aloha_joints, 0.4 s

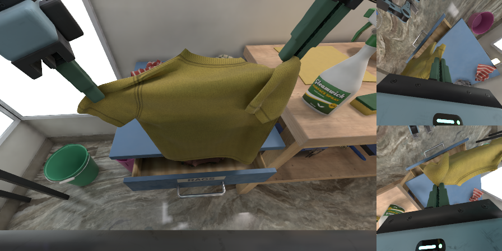R joints 140 42 -67 105 -61 104 -99, 427 -155 463, 2 26 -96, 10 96 26, 3. L joints 139 46 -71 119 114 -99 24, 402 158 410, 9 -18 -98, 83 56 -3, 3. Torso joints 353. Base. Head 0 52. Camera 208 0 568, 62 0 -79, 0 -100 0
[2.422, 0.797, -1.235, 2.077, 1.998, -1.735, 0.421, 0.03, 2.439, 0.726, -1.166, 1.836, -1.058, 1.820, -1.735, 0.03, 0.353, 0.000, 0.000, 0.000, 0.000, 0.906]

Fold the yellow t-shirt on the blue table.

[2.346, 0.810, -1.290, 2.123, 1.848, -1.683, 0.398, 0.00, 2.377, 0.764, -1.218, 1.936, -1.235, 1.706, -1.765, 0.05, 0.354, 0.000, 0.000, 0.000, 0.000, 0.906]
